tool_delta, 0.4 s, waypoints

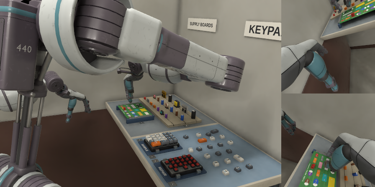R -54 449 1258, -1 100 1, -25 -2 97, 8, tips 22 38 153, 23 78 155, 9 55 90. L -332 541 1227, 1 100 5, -57 5 -82, 119, tips 21 14 152, 30 -130 154, 6 -130 154. Base. Camera 528, 1 32 95, 100 -2 0

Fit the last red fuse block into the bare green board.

R385622510501500498501t500500500i500500500m500499503 L500500500500500500500i500500500m500500500 B500500500
